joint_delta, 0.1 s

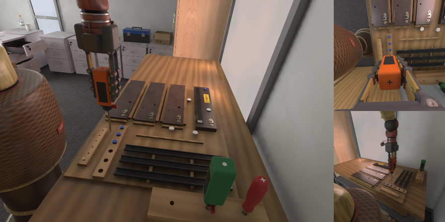R joints 18 -7 31 116 -1 40 89, 413 -129 234, -1 -1 -100, 96 -28 0, 41. Torso joints 278. Base. Camera 494 -615 487, 18 81 -55, 98 -17 6

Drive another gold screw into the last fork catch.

R452548492443508512542479
